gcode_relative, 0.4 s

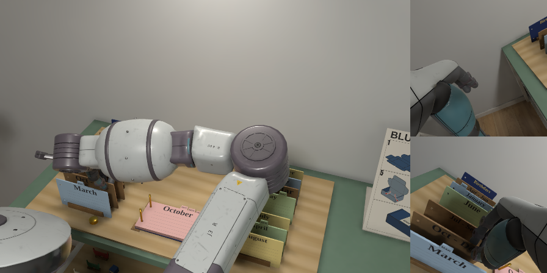R 659 61 118, 8 -2 -100, 99 -15 9, 0, tips 21 46 153, 34 67 154, 9 66 155. L 632 493 243, 0 0 -100, -100 0 0, 119, tips 21 13 152, 30 -130 154, 6 -130 154. Base. Camera -190 -407 985, 78 16 -61, 21 -98 1

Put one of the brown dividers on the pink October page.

T1 G91 G1 X0.1 Y0.1 Z14.6
T1 M100 (thumb) 0.5 6.7 -2.5
T1 M100 (index) -0.5 -3.3 -1.1
T1 M100 (middle) -0.7 -2.6 -1.1
